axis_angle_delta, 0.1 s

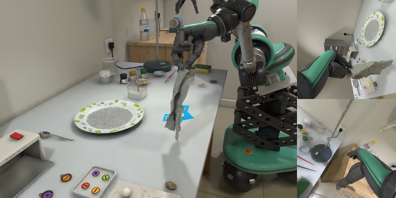R 522 28 323, 0 0 -100, 100 0 0, 96, tips 15 -12 123, 21 106 124, 4 106 125, -13 107 122, -28 104 102. L 349 845 237, 11 68 -73, -99 0 -15, 0, tips 15 -39 125, 24 -49 125, 3 -44 124, -10 -43 56, -22 -42 51. Camera 210 1420 414, 35 -84 -42, -93 -37 -3

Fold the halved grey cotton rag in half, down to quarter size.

right position: 0.0 0.0 0.0
left position: -1.0 0.1 -0.1; rotation: -0.55 -0.83 -0.01 0.3; thumb: 0.2 -1.8 -0.7; index: -0.4 1.0 -0.4; middle: 0.2 0.5 -0.3; ring: 0.0 0.0 0.0; little: 0.0 0.0 0.0
